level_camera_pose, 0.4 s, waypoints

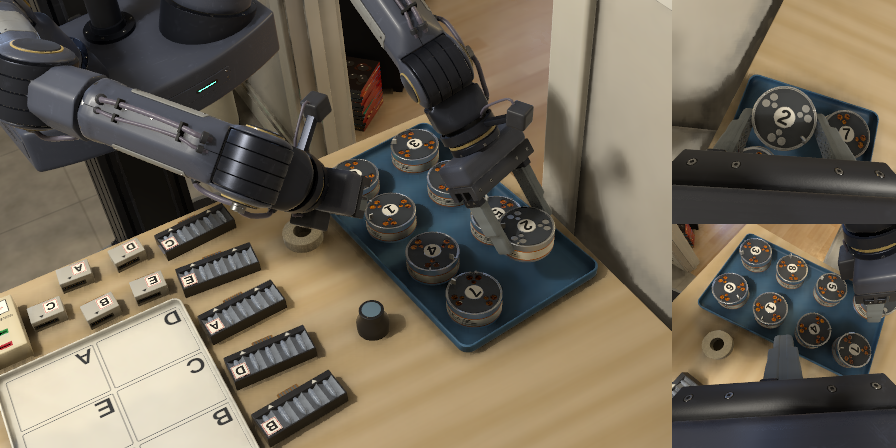R -64 808 835, 41 76 50, 87 -16 -46, 0. L 138 870 834, 42 81 -40, -70 0 -72, 69. Camera 1749, -8 71 70, 99 11 0
R484702459541576550587484454000 L535717458542581460430500428069

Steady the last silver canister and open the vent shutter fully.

R477702464531576558591493460001 L506716464519581445405500468061
